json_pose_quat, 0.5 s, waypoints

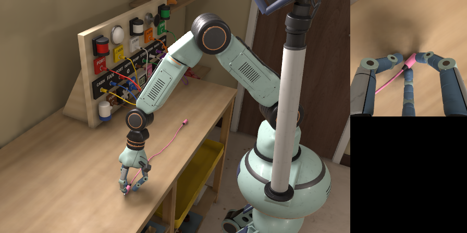R 374 347 18, 0 33 -94, 87 47 16, 27, tips 0 -20 146, 19 11 146, -18 11 146. Base. Camera -104 1043 877, 34 -76 -56, -90 -44 4
{"arm": {"position": [0.374, 0.347, 0.018], "rotation": [0.084, -0.496, -0.853, -0.143], "gripper": 0.027, "thumb": [0.000, -0.020, 0.146], "index": [0.019, 0.011, 0.146], "middle": [-0.018, 0.011, 0.146]}, "base": [0.000, 0.000, 0.000]}

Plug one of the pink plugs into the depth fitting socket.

{"arm": {"position": [0.372, 0.350, 0.014], "rotation": [0.081, -0.497, -0.852, -0.145], "gripper": 0.020, "thumb": [0.000, -0.016, 0.146], "index": [0.019, 0.010, 0.147], "middle": [-0.014, 0.009, 0.146]}}
